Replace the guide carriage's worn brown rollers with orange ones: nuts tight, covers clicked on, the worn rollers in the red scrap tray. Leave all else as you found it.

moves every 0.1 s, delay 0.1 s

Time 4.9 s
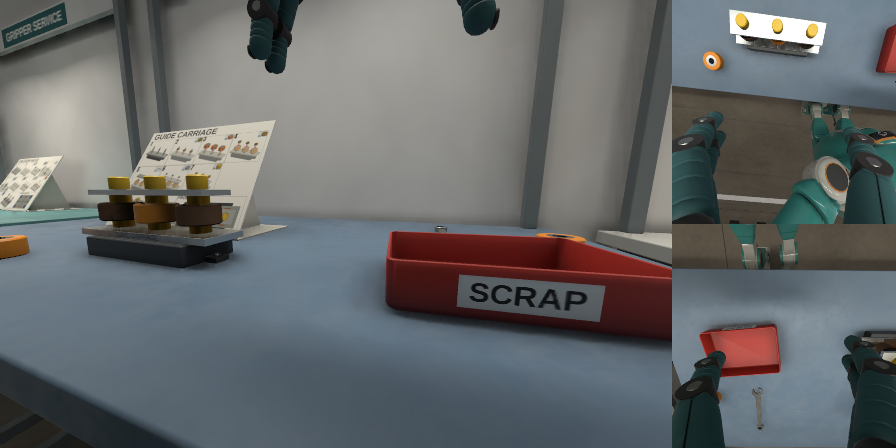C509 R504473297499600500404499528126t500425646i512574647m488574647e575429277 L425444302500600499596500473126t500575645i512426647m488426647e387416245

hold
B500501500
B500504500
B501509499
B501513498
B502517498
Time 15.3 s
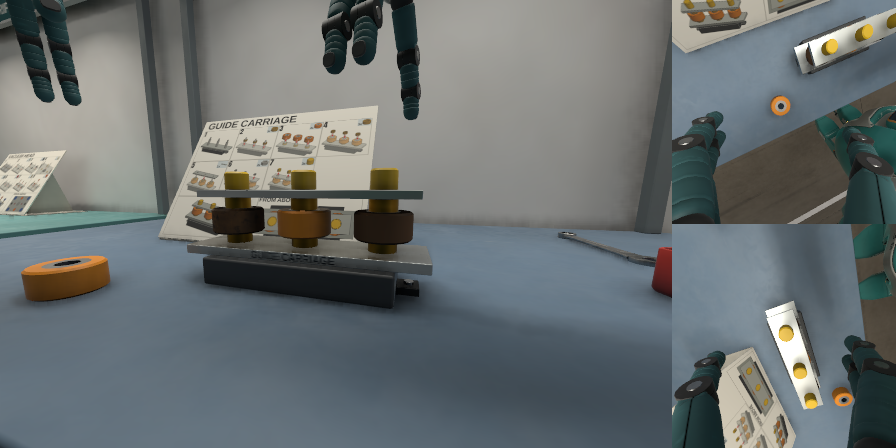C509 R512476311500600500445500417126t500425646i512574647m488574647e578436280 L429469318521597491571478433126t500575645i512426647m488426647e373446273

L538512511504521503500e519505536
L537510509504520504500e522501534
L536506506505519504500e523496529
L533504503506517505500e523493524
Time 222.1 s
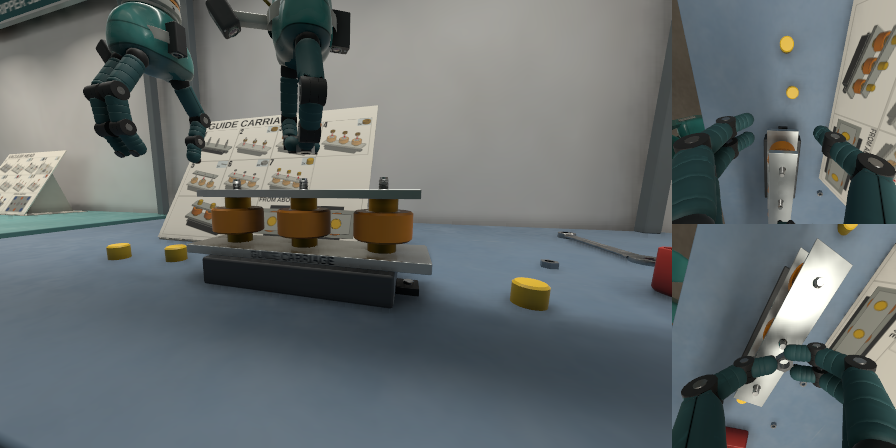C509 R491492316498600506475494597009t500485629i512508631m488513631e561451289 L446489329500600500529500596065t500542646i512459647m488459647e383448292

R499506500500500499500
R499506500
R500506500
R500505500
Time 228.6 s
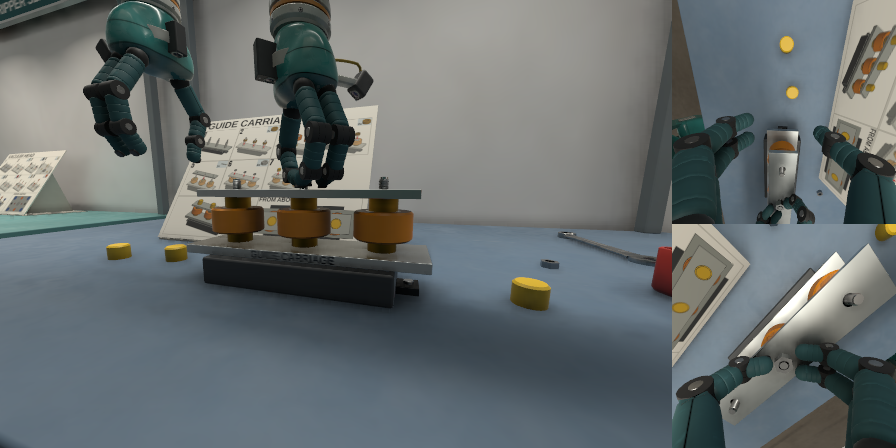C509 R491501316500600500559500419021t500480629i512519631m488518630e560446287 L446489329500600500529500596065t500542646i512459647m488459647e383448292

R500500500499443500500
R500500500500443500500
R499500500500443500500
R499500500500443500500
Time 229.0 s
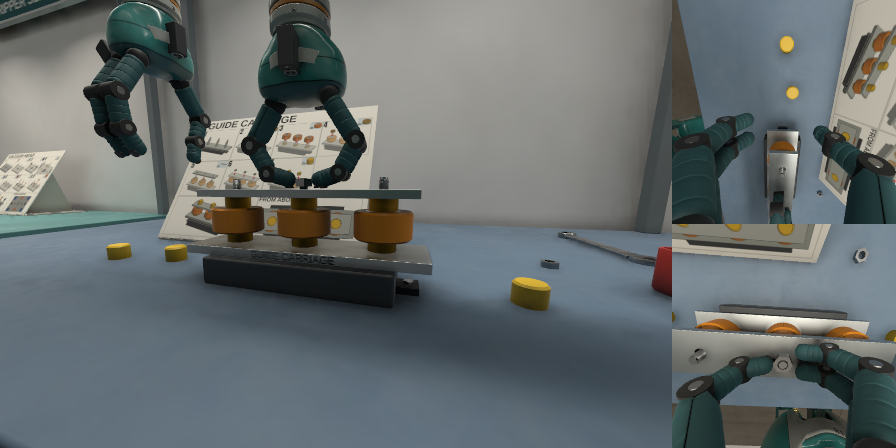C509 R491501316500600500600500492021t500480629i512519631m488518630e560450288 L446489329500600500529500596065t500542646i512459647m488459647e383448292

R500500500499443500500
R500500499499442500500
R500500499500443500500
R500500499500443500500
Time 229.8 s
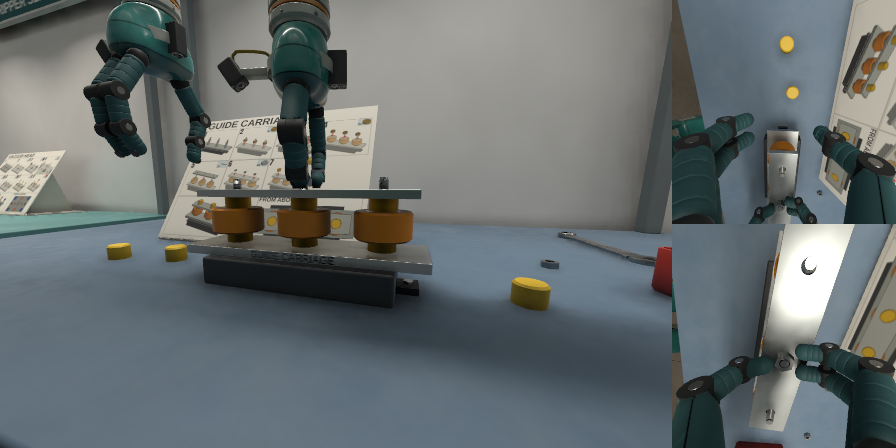C509 R491501316500600500503500600021t500480629i512519631m488518630e560456290 L446489329500600500529500596065t500542646i512459647m488459647e383448292

R501500500500467500500
R500500500500489500500
hold
hold
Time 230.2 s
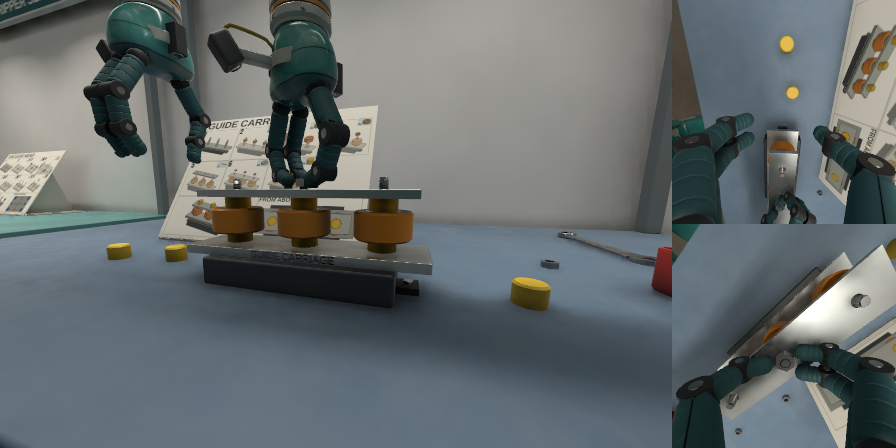C509 R491501316500600500444500583021t500480629i512519631m488518630e560457290 L446489329500600500529500596065t500542646i512459647m488459647e383448292

R500500500500494500500t500504500i500496500m500496500
R500501500500489500500t500505500i500495500m500495500
Ri500495500m500495500
R500500500500500499500t500503500i500495500m500495500
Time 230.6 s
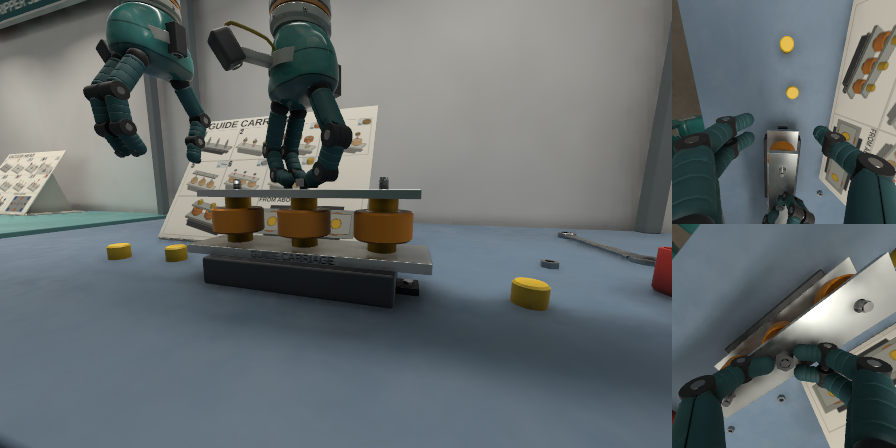C509 R491501316500600500438500578016t500483629i512516631m488516631e560457290 L446489329500600500529500596065t500542646i512459647m488459647e383448292

R500500500500504500500t500498500i500499500m500499500
R500500500500508500500t500503497i500496497m500497498
R500500500500526500500t500507495i500494496m500495496
R499500500500546500500e499493499
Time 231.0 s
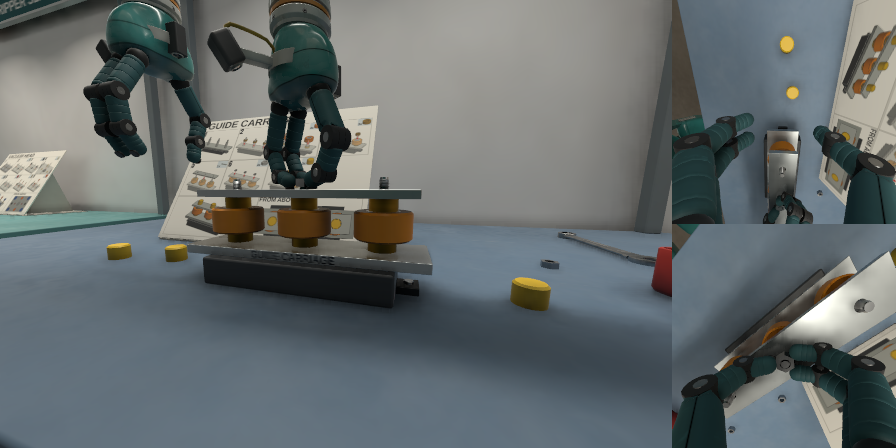C509 R491501316500600500440500580012t500484630i512513631m488513631e560457290 L446489329500600500529500596065t500542646i512459647m488459647e384448292

R500500500501556500500t500504498i500496498m500497499
R500499501501558500500t500505497i500496498
R500499501500558500500t500506497i500495498m500496498
R500500501500558500500t500507496i500495497m500495497
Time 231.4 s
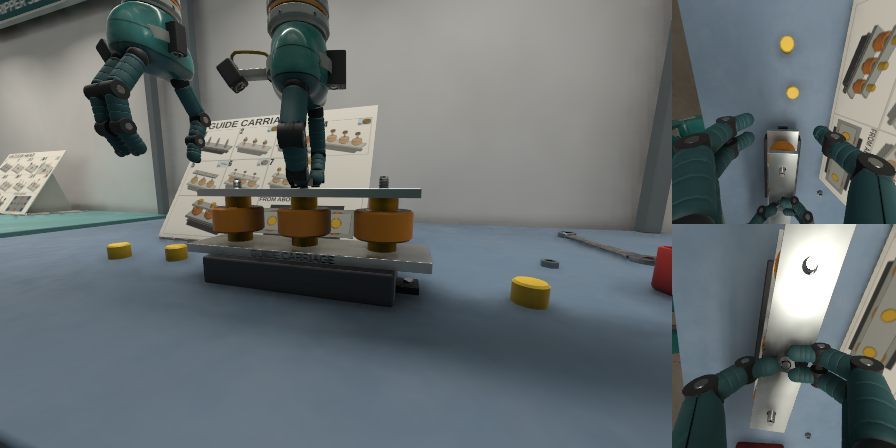C509 R491501316501600500514500599008t500486628i512511629m488511629e560454290 L446489329500600500529500596065t500542646i512459647m488459647e384448292

R501500501501558500500t500508496i500494497m500494497
R501499501501558500500t500511495i500491497m500492497
R501499501501558500500t500510495i500492497
R502500501501558500500
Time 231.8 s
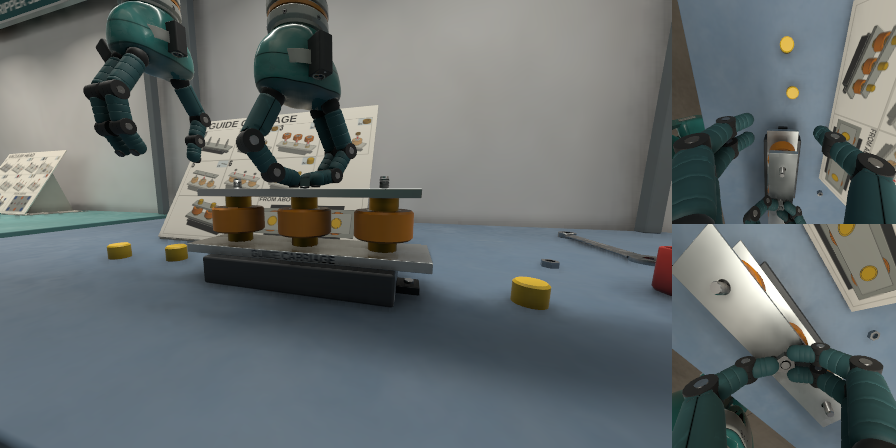C509 R491501316500600500585500553006t500487628i512511629m488510629e560452289 L446489329500600500529500596065t500542646i512459647m488459647e384448292

R502500501501558500500t500509496i500494497m500494497
R502500501500558500500t500508496m500495497e501489497
R503500501500558500500t500507497i500495498m500496498
R503500500501558500500t500506497i500496498
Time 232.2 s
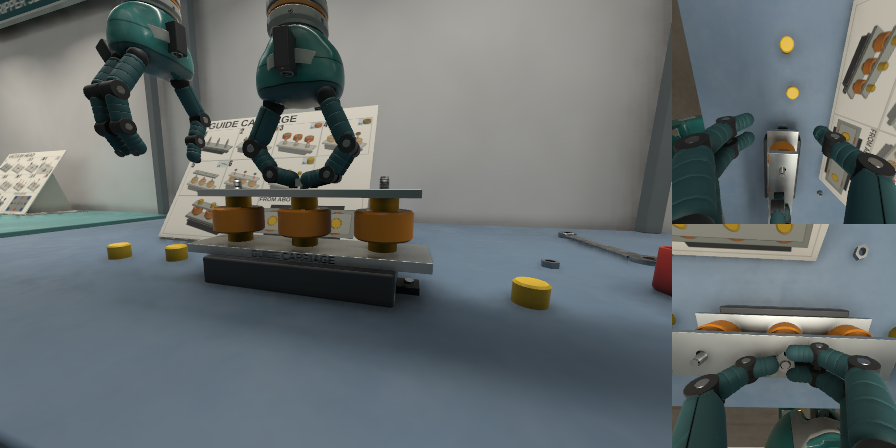C509 R491501316500600500595500469006t500487629i512510630m488509630e560449288 L446489329500600500529500596065t500542646i512459647m488459647e384448292

R503500500501558500500m500497498
R503501500500557500500t500505497i500497498
R503501499500557500500
R502501499500558500500i500498499
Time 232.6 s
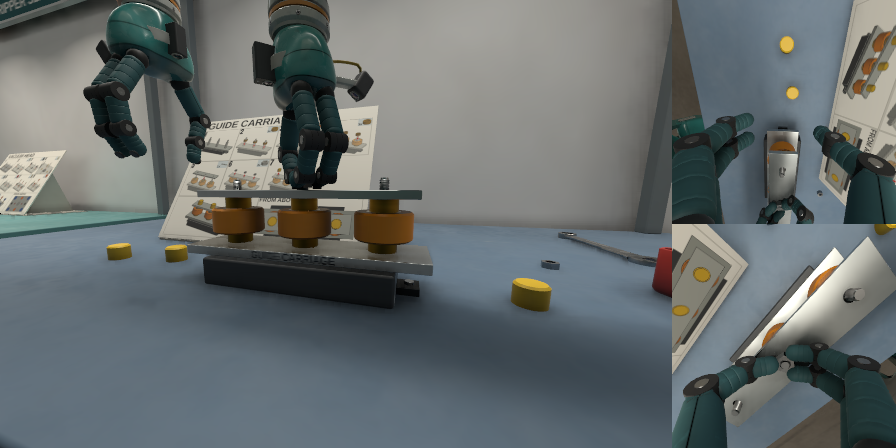C509 R491501316500600500537500407007t500486629i512510630m488510630e560446287 L446489329500600500529500596065t500542646i512459647m488459647e384448292

R502501499500558500500
R502501499500558500500
R502501499501558500500
R502501498501558499500t500507497i500496498m500495498e499486494
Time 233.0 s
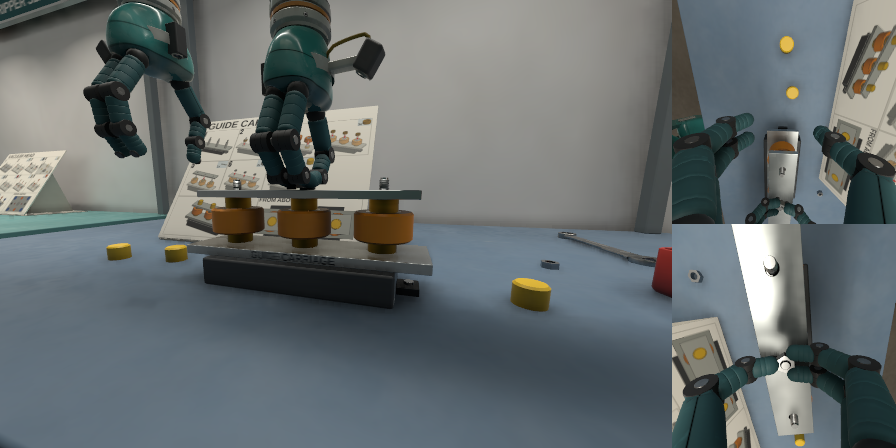C509 R491501316500600500453500412007t500486629i512510630m488510630e560442286 L446489329500600500529500596065t500542646i512459647m488459647e384448292

R501500498500557500500
R501500499500553500500
R501501499500534500500
hold
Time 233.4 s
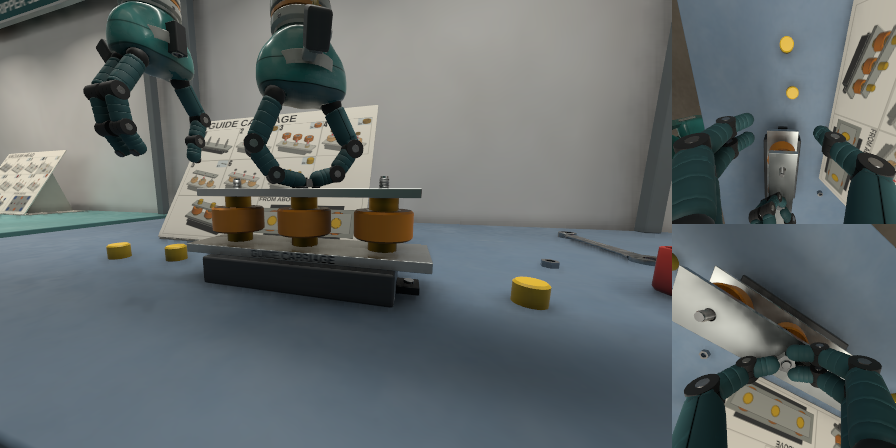C509 R492501316500600500405500468006t500487629i512511630m488511630e559436284 L446489329500600500529500596065t500542646i512459647m488459647e384448292

Rt500504498i500496499m500496498
R500500499500500500500m500495498
hold
Ri500496498
Rt500504498i500497498m500496498
R500500499500498500500t500501499i500499499m500499499
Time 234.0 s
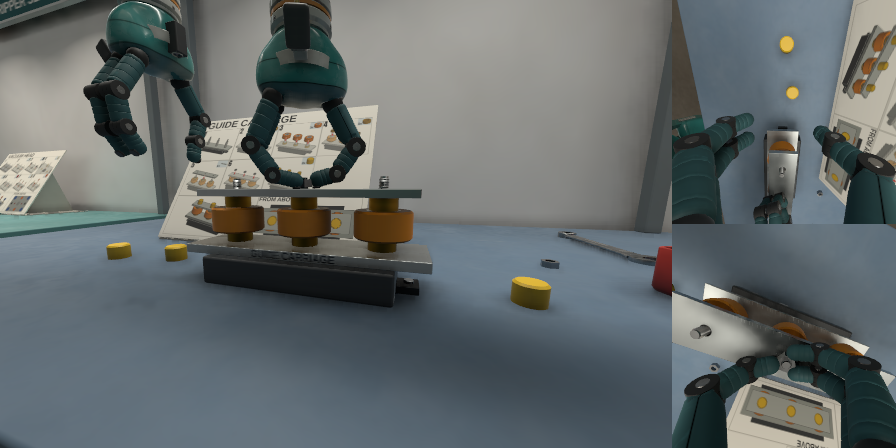C509 R492501316500600500401500488007t500487629i512511631m488511630e558436283 L446489329500600500529500596065t500542646i512459647m488459647e384448292

R500500499500496500500t500499500i500501500m500501500
R500500499500496500500t500498500i500502500m500502500
R500500499500492500500t500497500i500503500m500503500
R500500500499473500500t500496500i500504500m500505500
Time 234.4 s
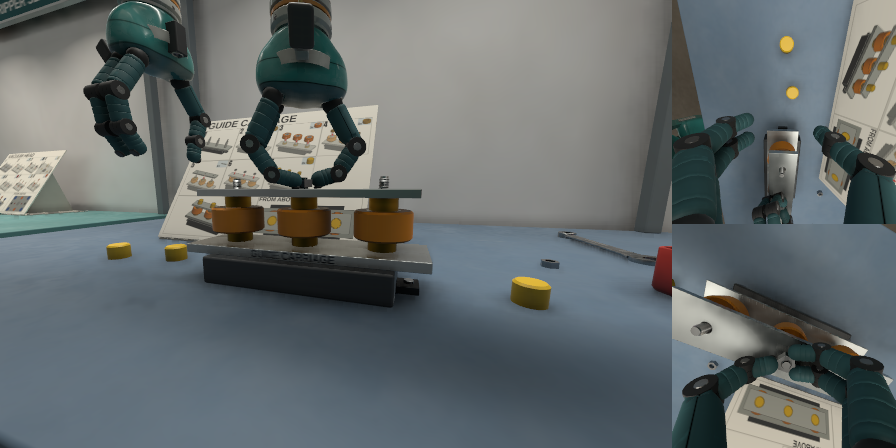C509 R492501316500600500402500483010t500485629i512512631m488512630e558436283 L446489329500600500529500596065t500542646i512459647m488459647e384448292

R500500500499454500500t500495500i500507500m500507500
R500500500500445500500t500497500i500505500m500506500
R500500500500443500500i500503500
R500500501500442500500m500501500
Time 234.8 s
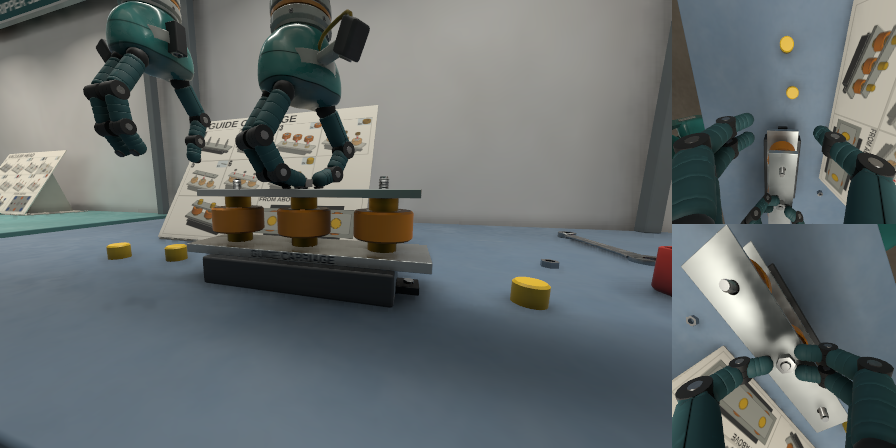C509 R492501316500600500427500432020t500481629i512518631m488518630e559440285 L446489329500600500529500596065t500542646i512459647m488459647e383448292

R500500501499442500500
R500500500499443500500m500499500
R499500500500443500500
R499500500500443500500
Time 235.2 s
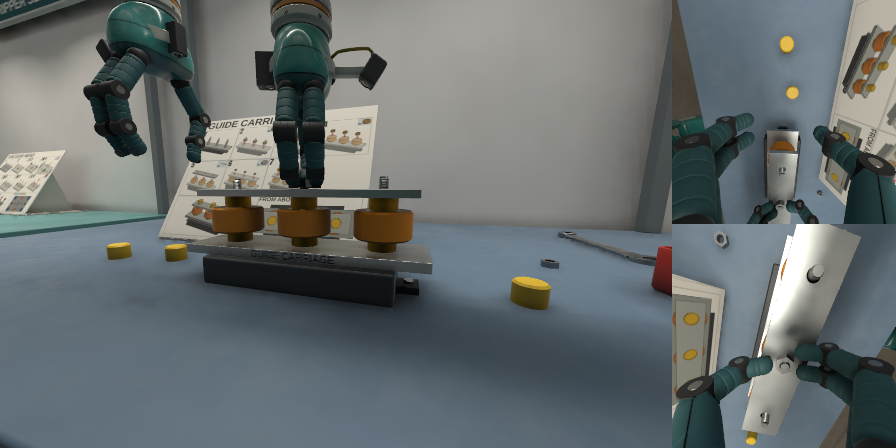C509 R492501316500600500515500401021t500481629i512519631m488519630e560445287 L446489329500600500529500596065t500542646i512459647m488459647e384448292

R499500500499443500500
R500500500499443500500e499506502
R500500500500443500500
R500500500500443500500
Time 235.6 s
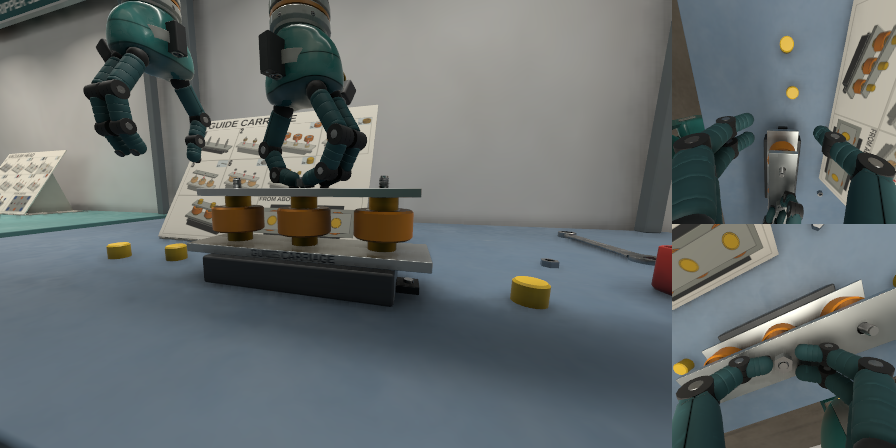C509 R491501316500600500579500438021t500481629i512519631m488519630e560448288 L446489329500600500529500596065t500542646i512459647m488459647e384448292

R499500500499443500500
R499500500499443500500
R500500500500443500500
R500501499500443500500
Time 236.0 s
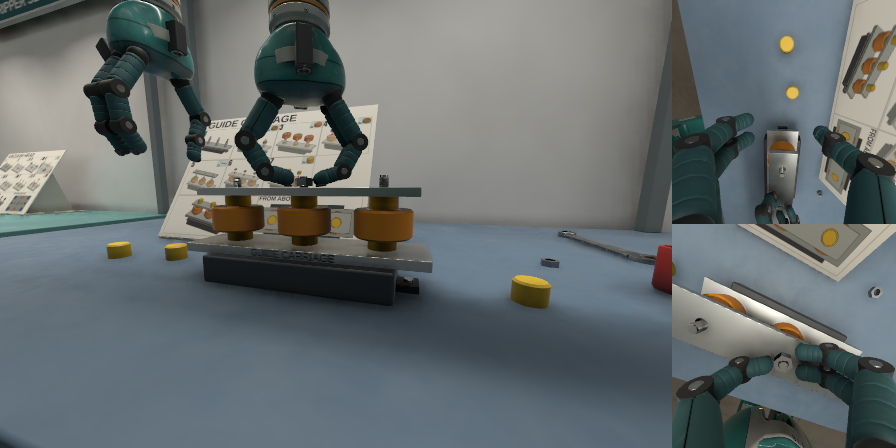C509 R491500316500600500595500530021t500481629i512519631m488519630e560451289 L446489329500600500529500596065t500542646i512459647m488459647e384448292

R500500499499442500500
R500500500499443500500
R500500500499443500500
R500500500500443500500
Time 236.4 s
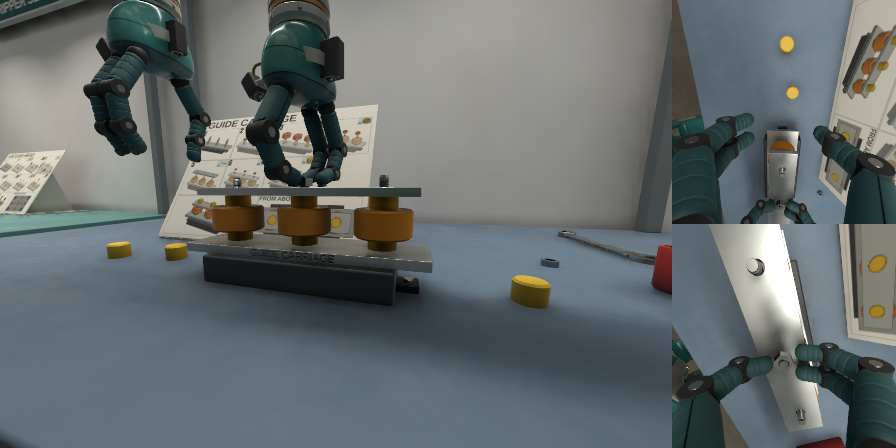C509 R491501316500600500539500592021t500481629i512519631m488519630e560454289 L446489329500600500529500596065t500542646i512459647m488459647e384448292

R500500500500443500500
R500500499499442500500
R500500499499447500500
R500500500500467500500
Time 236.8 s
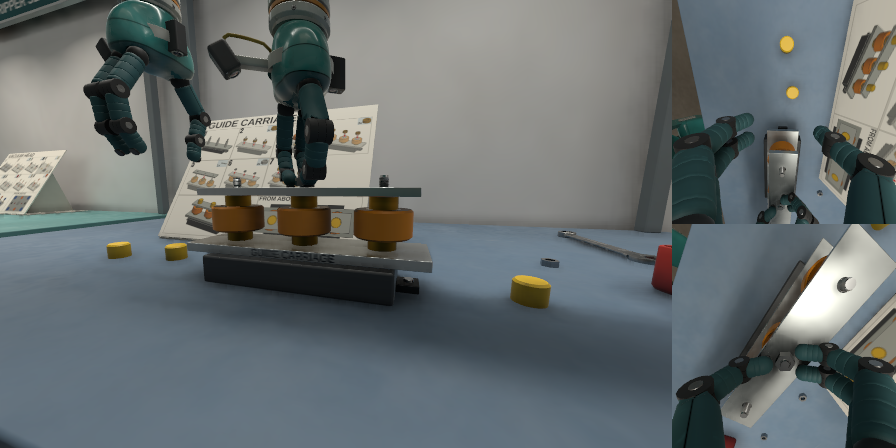C509 R491500316500600500456500590021t500481629i512519631m488519630e560457290 L446489329500600500529500596065t500542646i512459647m488459647e384448292

R500500500500488500500
hold
hold
R500501500500488500500t500504500i500496500m500496500e499497500
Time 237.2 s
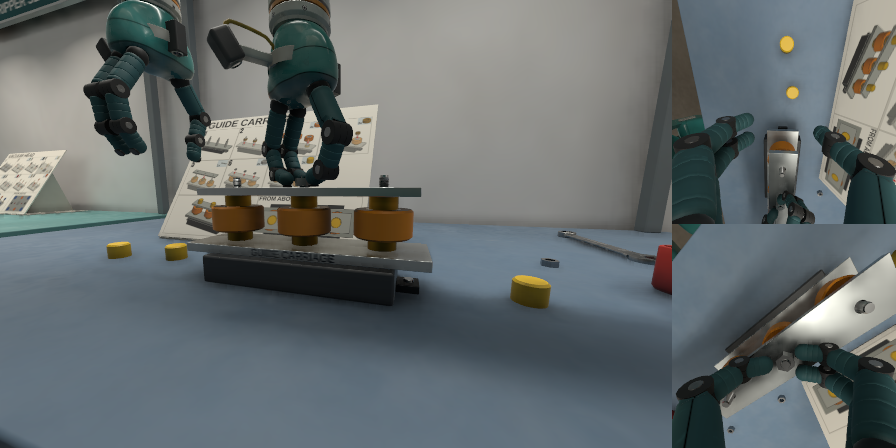C509 R491500316500600500439500579021t500481629i512519631m488519630e560457290 L446489329500600500529500596065t500542646i512459647m488459647e384448292

R500501500500477500500t500505500i500495500
R501500500500484500500i500495500m500495500
R501500500500497500500t500503500i500495500m500495500
R500500500500503500500t500503500i500496500m500495500
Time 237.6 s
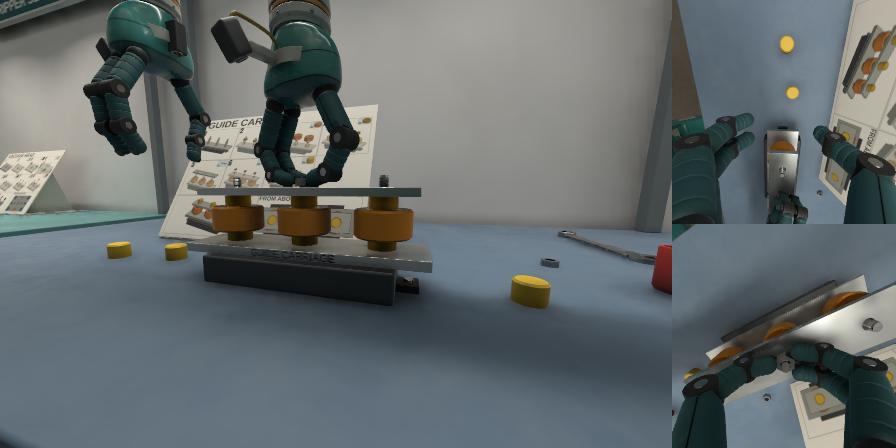C509 R491501316500600500424500565013t500485629i512515631m488515630e560457290 L446489329500600500529500596065t500542646i512459647m488459647e384448292

R500500500500508500500t500498500i500499500m500501500
R500500500500526500500t500503497i500496498m500497498
R500501501500545500500t500509493i500492495m500493495
R500500501501553500500t500509495i500493496m500493496
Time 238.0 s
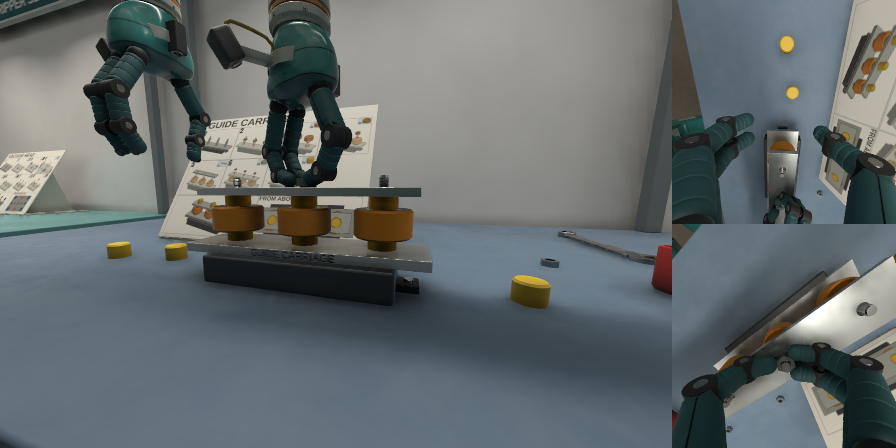C509 R491501316500600500445500584010t500485629i512512630m488513630e560456290 L446489329500600500529500596065t500542646i512459647m488459647e384448292

R500500501501555500500
R500499501501556500500t500508496
R501499501500555500500t500510495i500492496m500492497
R501499502500555500500
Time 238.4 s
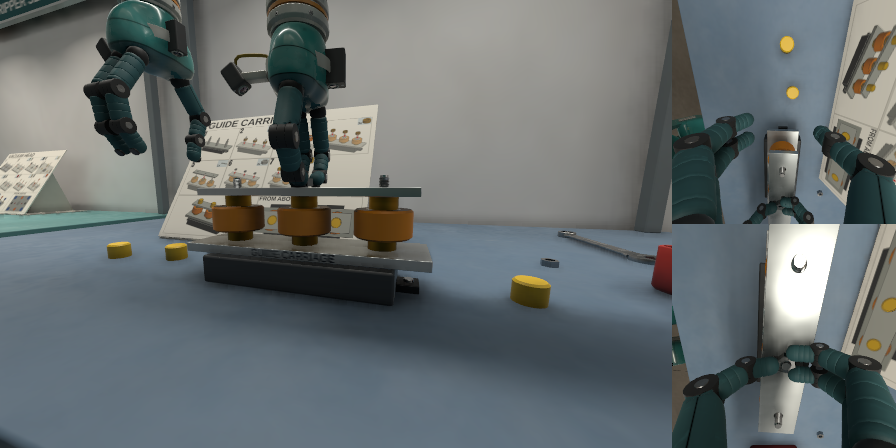C509 R491501316500600500524500597007t500487628i512510629m488511629e560455290 L446489329500600500529500596065t500542646i512459647m488459647e384448292

R501499502501556500500i500492497
R501499501501555500500t500509496i500494498m500494498
R502499501501555500500t500508496i500495498m500495498
R502500501500555500500t500507497
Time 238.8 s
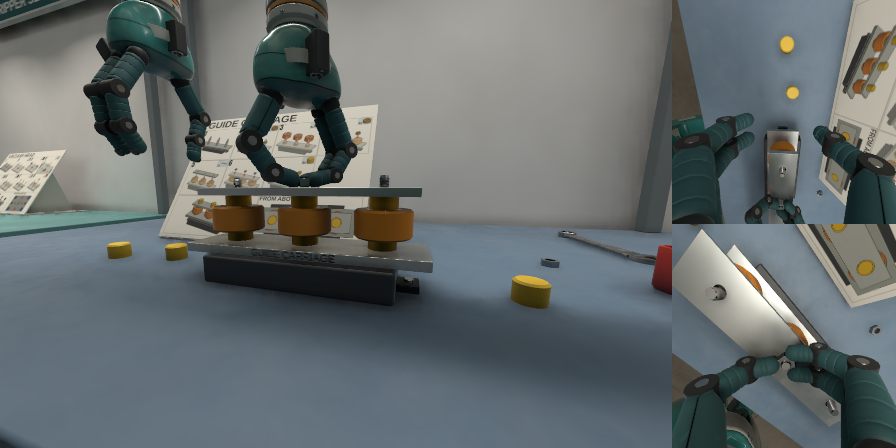C509 R491501316500600500583500556006t500487628i512510630m488510630e560453289 L446489329500600500529500596065t500542646i512459647m488459647e384448292

R502500501500555500500t500506497i500496498m500496498e501492498
R502500501501555500500
R503500500501556500500t500505497i500497498m500497498
R503500500501556500500
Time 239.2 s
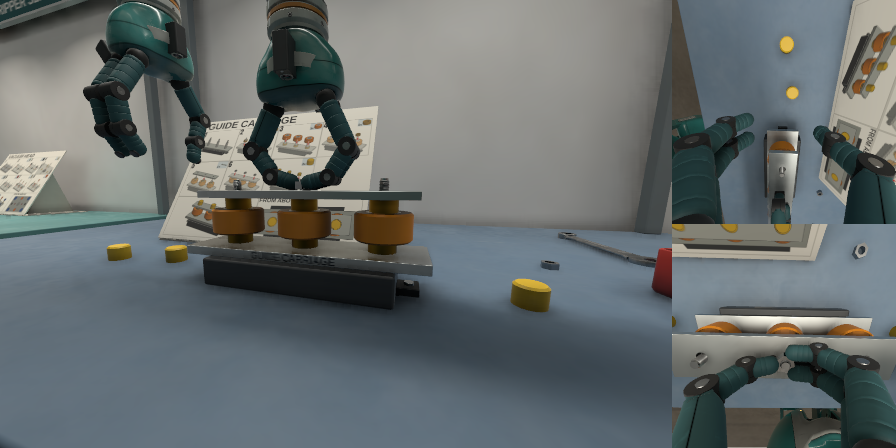C509 R491502316500600500595500467007t500486629i512510630m488510630e560450288 L446489329500600500529500596065t500542646i512459647m488459647e384448292

R502500500500555500500i500498499m500498499
R502500500500555500500
R502500499501555500500m500497499e501488496
R502500499501555500500i500497498
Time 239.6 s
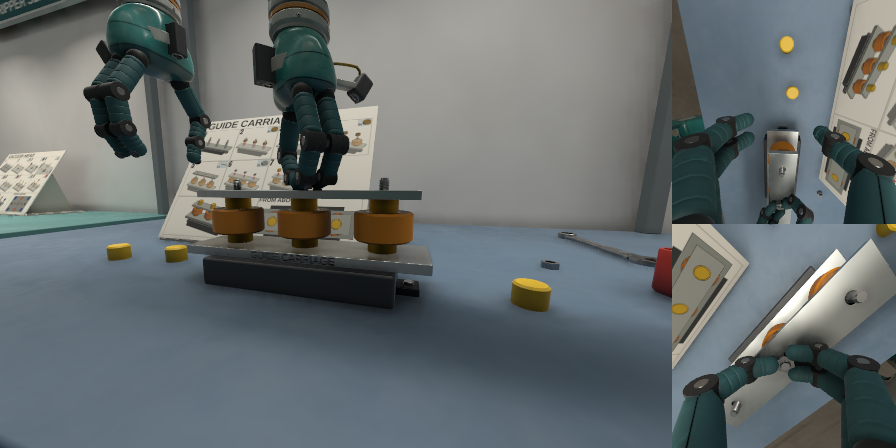C509 R491501316500600500549500413007t500486629i512510630m488511630e560448288 L446489329500600500529500596065t500542646i512459647m488459647e384448292

R502500499500555500500
R502500499500556500500
R501500499500555500500
R501500499501555500500
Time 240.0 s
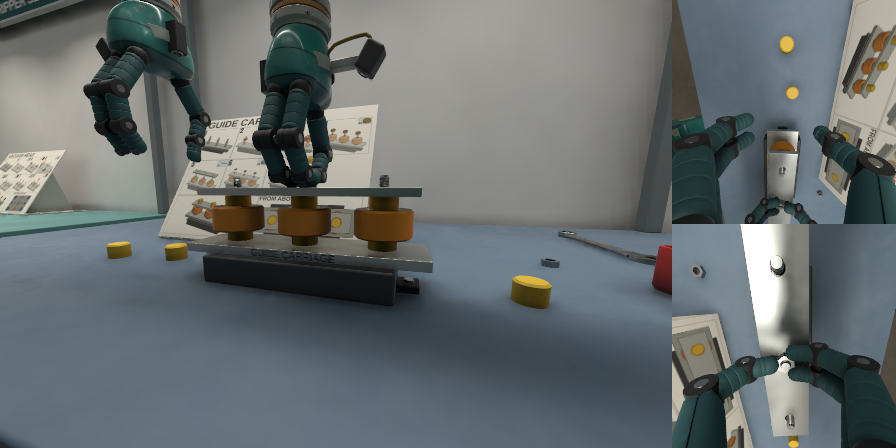C509 R491501316500600500468500405007t500486629i512510630m488511630e560442286 L446489329500600500529500596065t500542646i512459647m488459647e384448292

R501500499501555500500
R501500499500555500500
R501500499500551500500
R501500499500532500500t500506498m500495498
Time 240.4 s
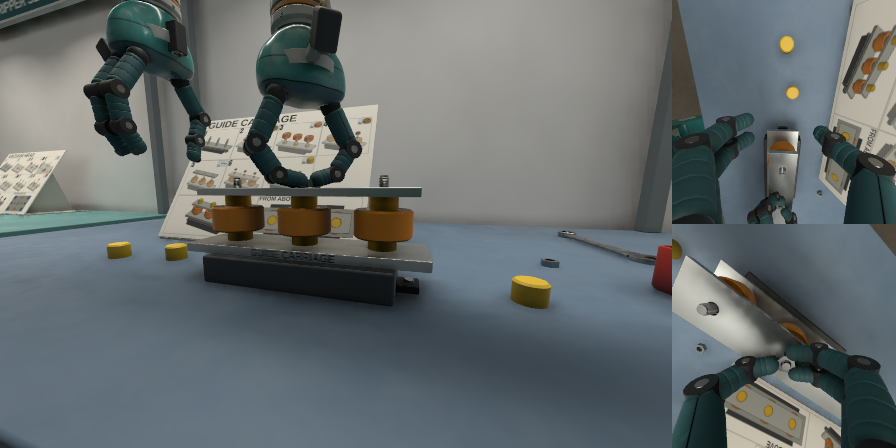C509 R492501316500600500408500460007t500486629i512510630m488511630e559438285 L446489329500600500529500596065t500542646i512459647m488459647e384448292

R500500500500512500500
Rt500506497i500496498
Rt500505497
Rt500504498i500497499m500496498
R500500500500498500500t500501499i500499499m500499499
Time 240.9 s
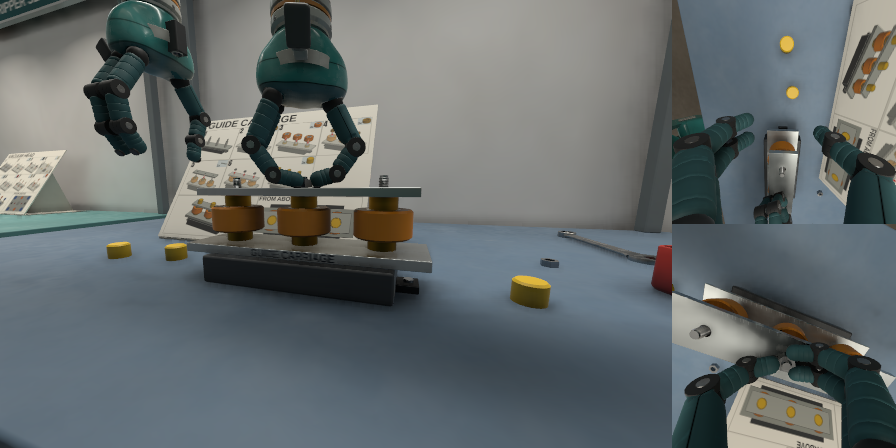C509 R492501316500600500401500487007t500487629i512510630m488511630e559437284 L446489329500600500529500596065t500542646i512459647m488459647e384448292

R500499500500497500500t500499500i500501500m500501500
R500499500500496500500t500498500i500502500m500502500
R500499500500492500500t500497500i500503500m500503500
R500500500500474500500t500495500i500504500m500505500
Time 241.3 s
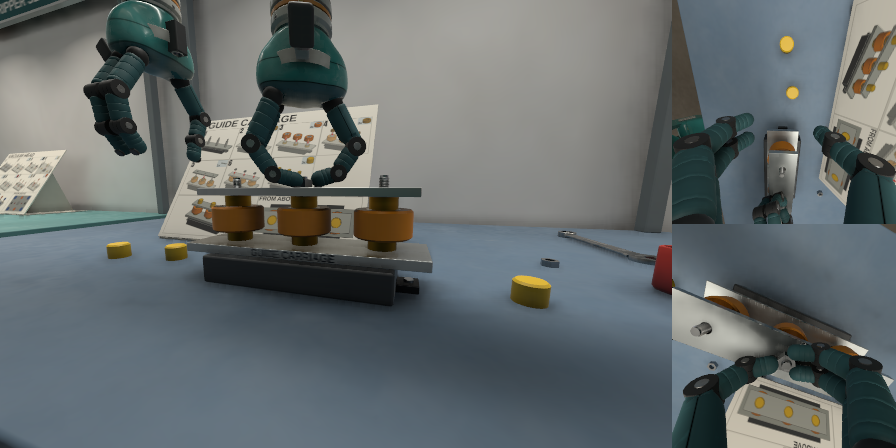C509 R492501316500600500401500484009t500486629i512512631m488512631e559437284 L446489329500600500529500596065t500542646i512459647m488459647e384448292

R500500500500454500500i500507500m500506500
R500500500499445500500m500506500
R500500500499443500500i500503500m500503500
R500500500500443500500m500501500
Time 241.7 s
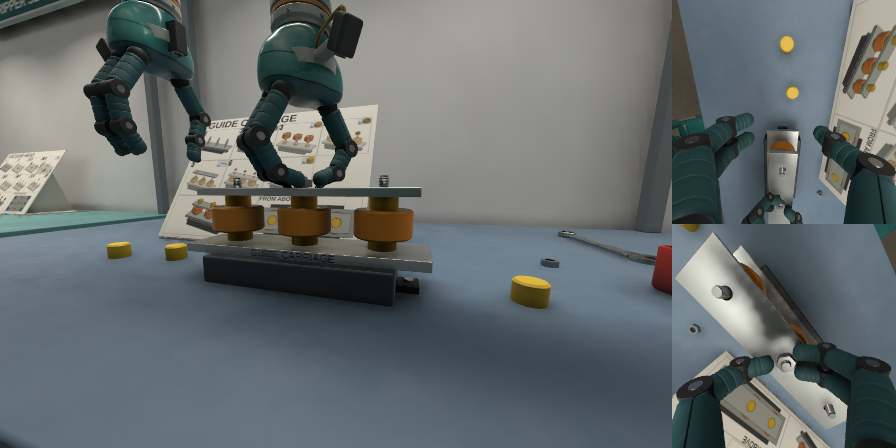C509 R492501316500600500427500432020t500481629i512518631m488518631e559440285 L446489329500600500529500596065t500542646i512459647m488459647e384448292

R500500500500443500500m500499500e500507503
R500500500500443500500
R499500500499443500500
R500501501499443500500
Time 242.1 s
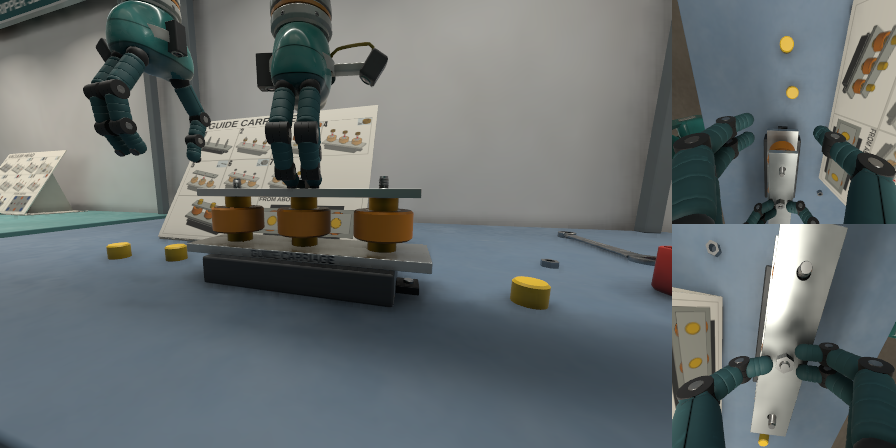C509 R492501316500600500505500400021t500480629i512519631m488519631e560444287 L446489329500600500529500596065t500542646i512459647m488459647e384448292

R499500501500443500500
R500500500500443500500
R499500499499442500500
R499500500499443500500
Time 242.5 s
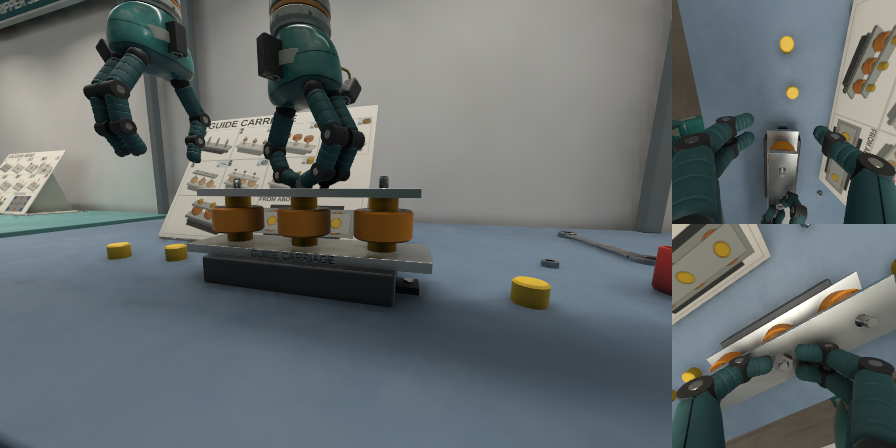C509 R491501316500600500579500438021t500480630i512519631m488519631e560449288 L446489329500600500529500596065t500542646i512459647m488459647e384448292

R499500500500443500500
R500500500500443500500
R500500499499443500500
R500500499499443500500
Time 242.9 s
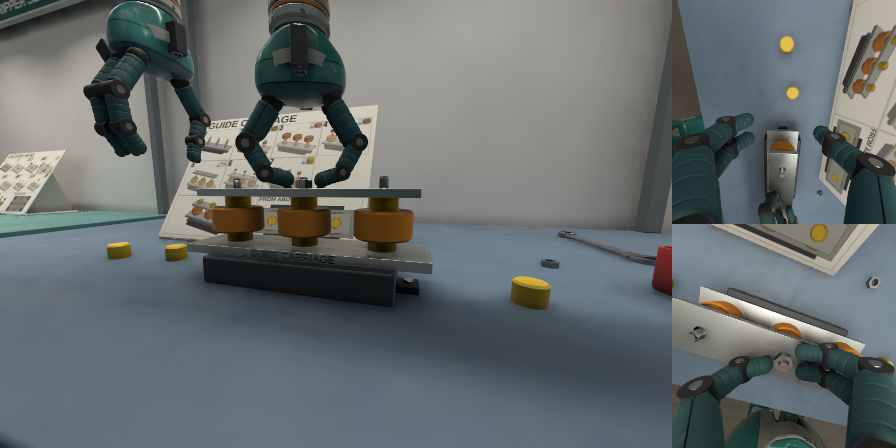C509 R491501316500600500598500520021t500480630i512519631m488519631e560452289 L446489329500600500529500596065t500542646i512459647m488459647e384448292

R500500500500443500500
R500500500500443500500e501501500
R500500500500443500500
R500500500499443500500
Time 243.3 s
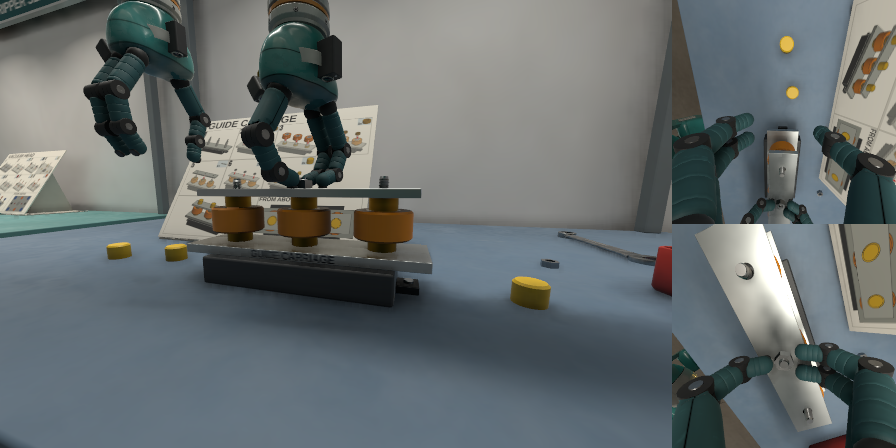C509 R491501316500600500549500587021t500480630i512519631m488519631e560454289 L446489329500600500529500596065t500542646i512459647m488459647e383448292

R500501499499442500500
R500500500499443500500
R500500500500447500500
R501500500500467500500
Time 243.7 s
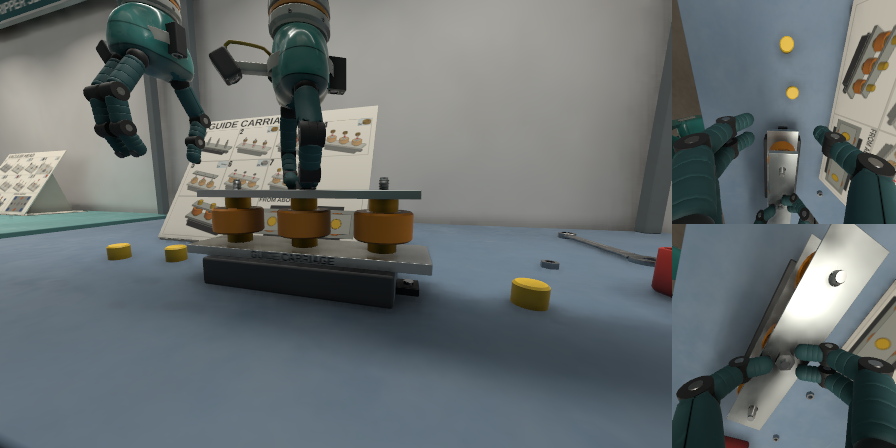C509 R491501316500600500465500594021t500480630i512519631m488519631e560456290 L446489329500600500529500596065t500542646i512459647m488459647e383448292

R501500500500488500500
R500500500
hold
R500500500500499500500t500504500i500496500m500496500
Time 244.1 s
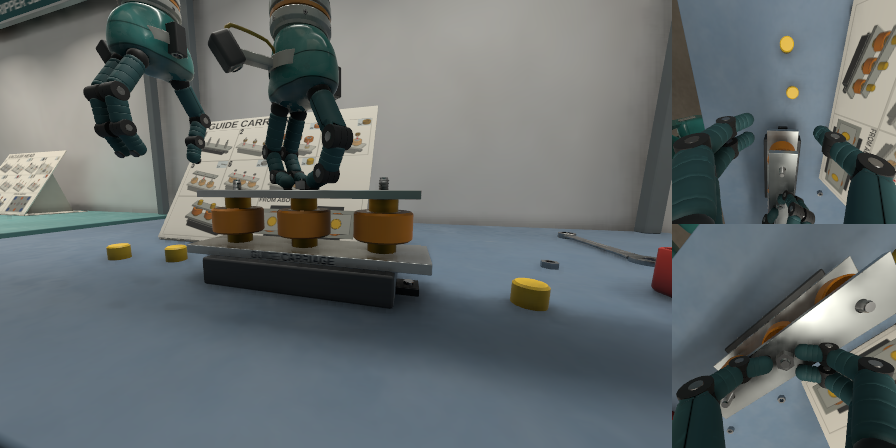C509 R491501316500600500439500579021t500480630i512519631m488519631e560457290 L446489329500600500529500596065t500542646i512459647m488459647e383448292

R500499500500492500500t500505500i500495500m500495500
R500499500500487500500i500495500m500495500
Rt500504500i500495500m500495500
R500500500500499500500i500495500m500495500
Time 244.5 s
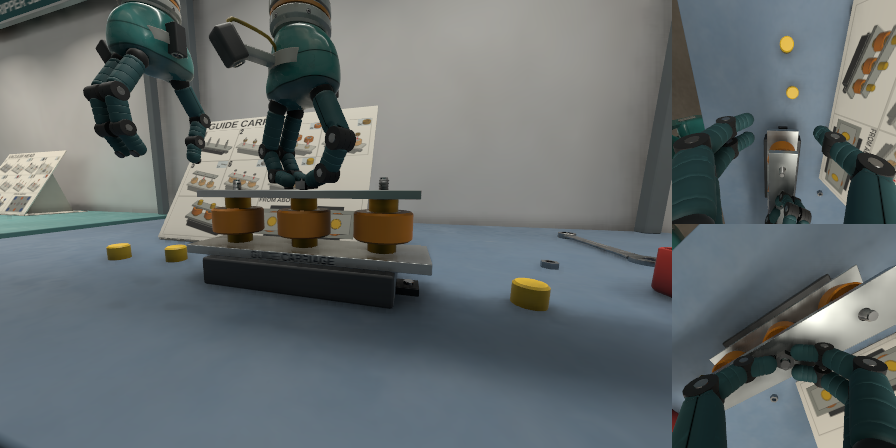C509 R491501316500600500431500573013t500484630i512515631m488515631e560457290 L446489329500600500529500596065t500542646i512459647m488459647e383448292

R500500500500503500500t500503497i500496498m500497498
R500500500500508500500t500506495i500494496m500495496
R500501500500525500500t500508494i500493495m500494496
R500500500500544500500t500507496
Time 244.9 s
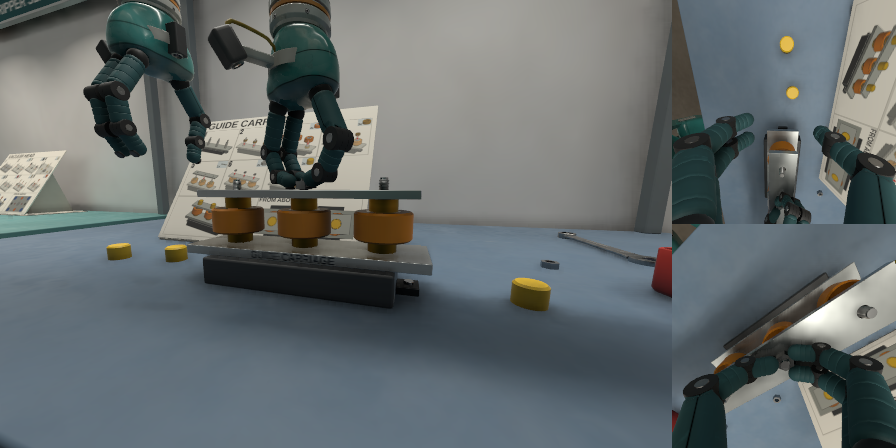C509 R491501316500600500434500575009t500486629i512512631m488512630e560457290 L446489329500600500529500596065t500542646i512459647m488459647e384448292

R500500500500553500500t500509496i500492496m500492497
R500500500500555500500t500509495i500491495m500491496
R500500500501556500500t500510495i500490495
R500500501501555500500t500510494
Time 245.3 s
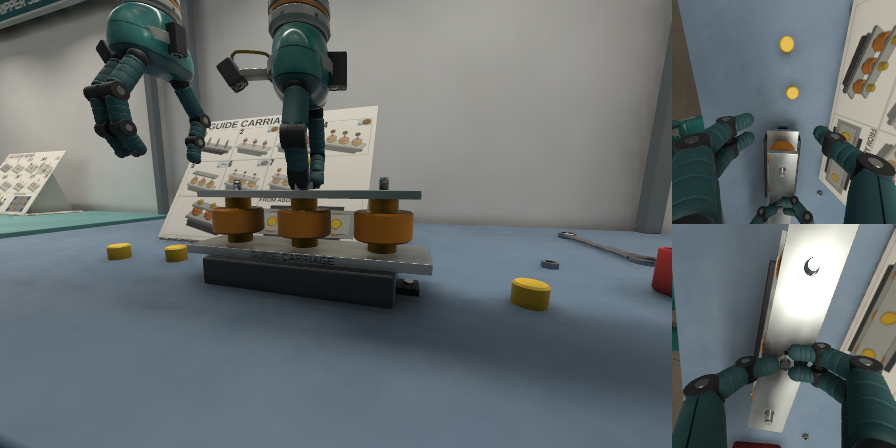C509 R491501316500600500512500599008t500487629i512512631m488511630e560456290 L446489329500600500529500596065t500542646i512459647m488459647e384448292

R501500501500555500500t500509495
R501500501500555500500i500491495m500492496
R501500500500555500500
R501500500501555500500t500508495i500492495m500493496e501491498 Le500501500
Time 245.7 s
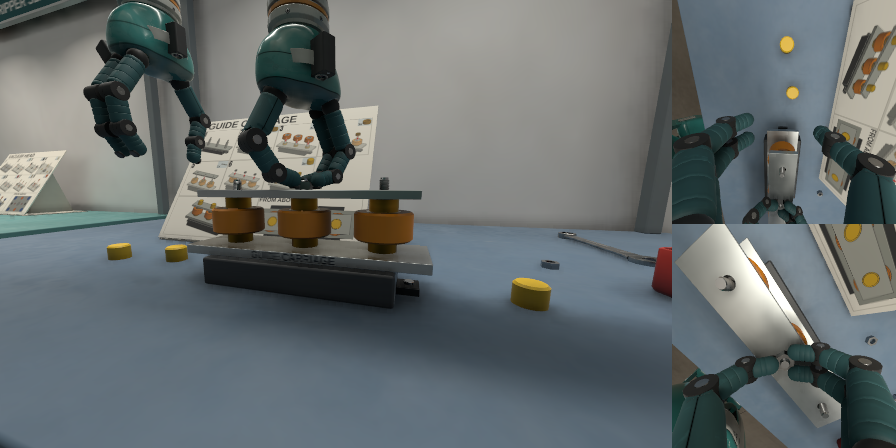C509 R491501316500600500581500558008t500486629i512512631m488511630e560454289 L446489329500600500529500596065t500542646i512459647m488459647e384448292

R501500500501555500500t500508496
R501500500500556500500t500507496
R501500500500555500500m500494496
R502501500500555500500i500493496m500494497
